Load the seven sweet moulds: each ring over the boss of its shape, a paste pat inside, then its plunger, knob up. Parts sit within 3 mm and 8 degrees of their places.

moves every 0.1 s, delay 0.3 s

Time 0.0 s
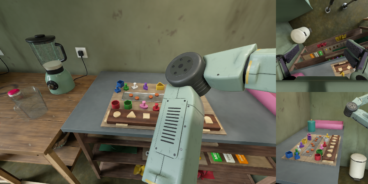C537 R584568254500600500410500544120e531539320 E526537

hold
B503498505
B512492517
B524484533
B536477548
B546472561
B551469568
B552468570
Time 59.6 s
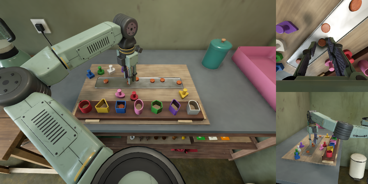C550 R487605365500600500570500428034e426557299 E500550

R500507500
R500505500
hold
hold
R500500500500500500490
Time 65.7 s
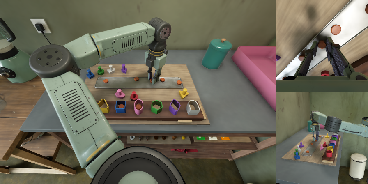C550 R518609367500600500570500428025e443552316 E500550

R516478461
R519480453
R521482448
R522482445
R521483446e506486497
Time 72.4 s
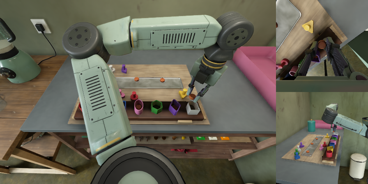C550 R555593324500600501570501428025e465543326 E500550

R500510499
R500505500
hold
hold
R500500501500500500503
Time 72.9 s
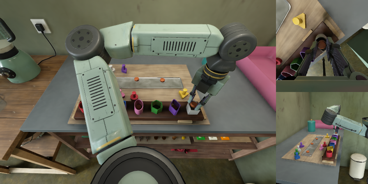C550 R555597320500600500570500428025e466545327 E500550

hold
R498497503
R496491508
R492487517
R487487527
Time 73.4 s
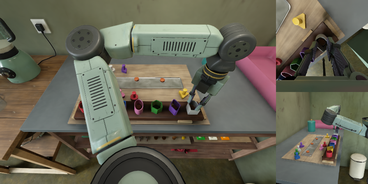C550 R555597320500600500570500428028e465545327 E500550

R482494536500500500506
R479504542
R478511545
R478514545
R479513544
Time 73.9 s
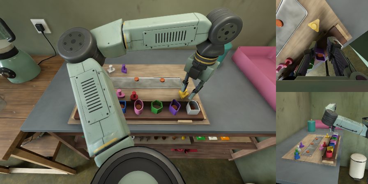C550 R548593335500600500570500429034e459547325 E500550

R479514544
R479513543
R480514540
R484513533
R490512523
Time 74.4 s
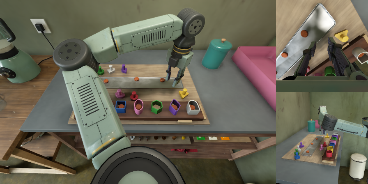C550 R537600358500600500570500428034e454553324 E500550

R495509512
hold
hold
R500499500
hold
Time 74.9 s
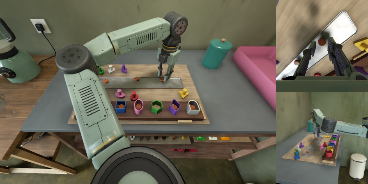C550 R531605369500600500570500428034e454557325 E500550

R499502499
R497506496
R496509496
R498509498
R500508499
R500506500
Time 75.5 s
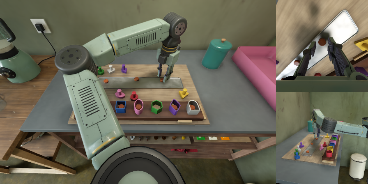C550 R531607368500600500570501428034e452558324 E500550

R500503500
hold
R500500500500500500491
hold
hold
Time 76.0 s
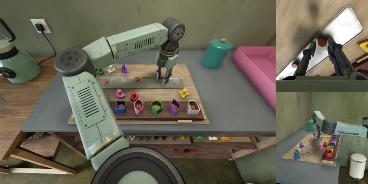C550 R530609368500600500570501428034e452559324 E500550

hold
R500499499
R498492493
R496484485
R492479472e486493489
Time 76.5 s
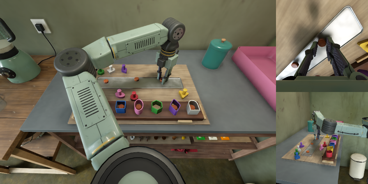C550 R530609368500600500570501428025e452559324 E500550

R489477461
R486479452
R485481447
R485484445
R485484445
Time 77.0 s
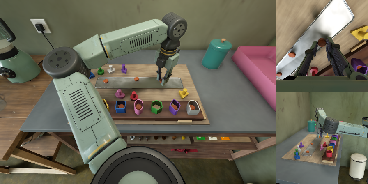C550 R527602357500600501570501428025e446556320 E500550

R485485449
R487487454
R490496466498500500500
R494507478
R497515490
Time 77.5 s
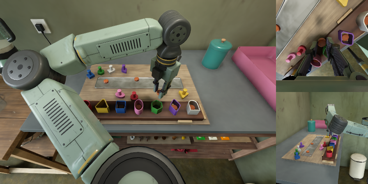C550 R520593330500600502570501428025e434550307 E500550

R499516496
R500510499
hold
hold
hold
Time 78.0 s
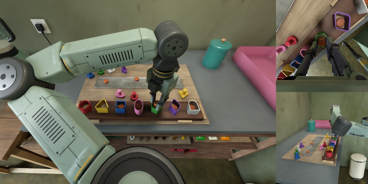C550 R517596319500600500570500429025e430552302 E500550

R500500500500500500503
hold
R499497503
R497491509
R493487518e499494496
R488488529e498487491
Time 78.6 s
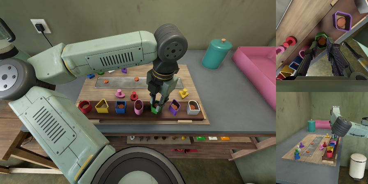C550 R517597319500600500570500428028e430552302 E500550

R484494538500500500506e499492494
R483503544
R482511547
R482514547
R482514547
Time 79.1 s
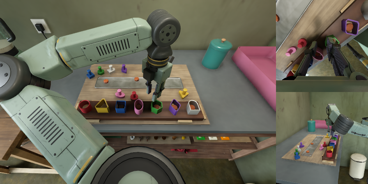C550 R511592333500600499570500428031e429550301 E500550

R482514547
R482514545
R484513542
R487513535
R491513525
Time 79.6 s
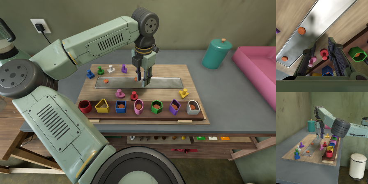C550 R503599355500600499570499429034e430555304 E500550

R495510513
hold
hold
hold
hold
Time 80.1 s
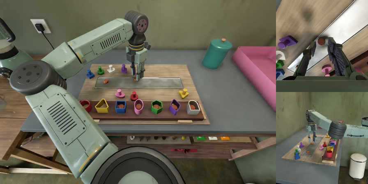C550 R496605370500600499570499428034e433559308 E500550

R500503500
R500507500
R500510500
R501510500
R501507500
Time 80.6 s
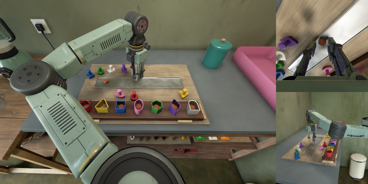C550 R496606371500600500570500428034e432559308 E500550

R500504500
hold
hold
R500500500500500500491
hold
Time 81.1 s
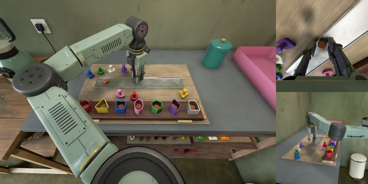C550 R497609371500600500570500428034e432561308 E500550

hold
hold
R500499499
R497492495
R492483489
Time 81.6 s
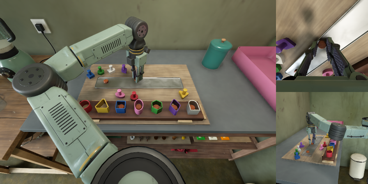C550 R497609371500600500570500428025e432561308 E500550

R483473478e486481477
R477467467e481469463
R471469459e477474455
R469476455e476487453
R468488454e475500452
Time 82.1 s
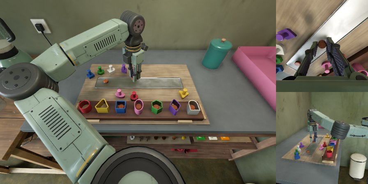C550 R490600362500600500570500428025e427553299 E500550

R468496454e477504450
R468499454e481494441
R469500455e485493439
R471500457
R473501461
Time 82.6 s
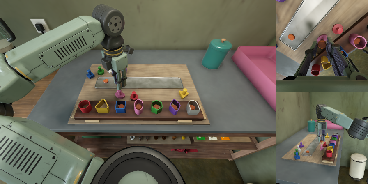C550 R474593339500600501570501428025e415550272 E500550

R480503472e496501460
R487505481e501491468
R494509491e502492483
R498511497
R500508500
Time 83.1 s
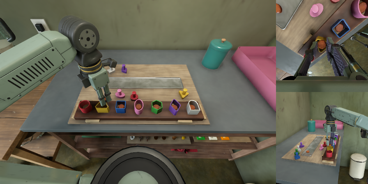C550 R463594322500600500570500428025e412550249 E500550

hold
hold
hold
R500500501500500500503
hold
R499497503
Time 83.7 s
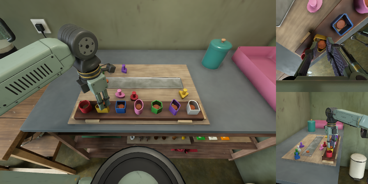C550 R462597321500600500570500428025e412550247 E500550

R498492509
R497490520
R496493532
R494498542500500500506
R493502549
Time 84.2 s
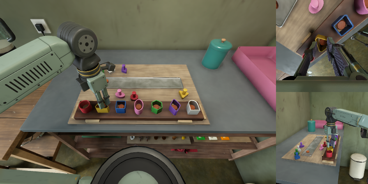C550 R462595324500600500570500428028e412548251 E500550

R493505551
R493507552
R493510550
R493516547
R494521539
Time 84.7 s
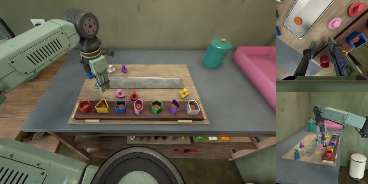C550 R458595347500600499570499428034e415548271 E500550

R496522526
R498517515
hold
hold
hold
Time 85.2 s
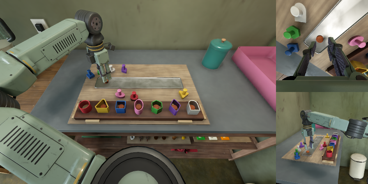C550 R456604366500600499570499428034e419553285 E500550

R500504499
R500508500
R500510500
R500508500
R500506500
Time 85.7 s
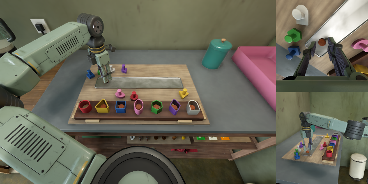C550 R456606366500600500570500428034e418554285 E500550

R499504500
hold
hold
R500500500500500500490
hold
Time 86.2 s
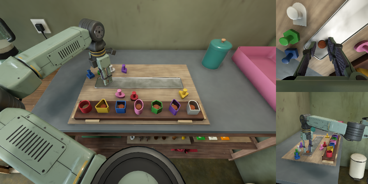C550 R456609367500600500570500428034e418555285 E500550

hold
hold
R500499499
R499492494
R497483487
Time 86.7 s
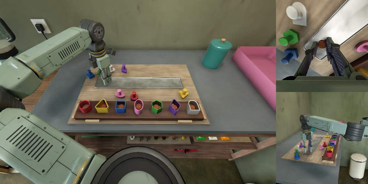C550 R455610367500600500570500428025e418555285 E500550

R493472474
R490467462
R487469453
R486476449
R486488449
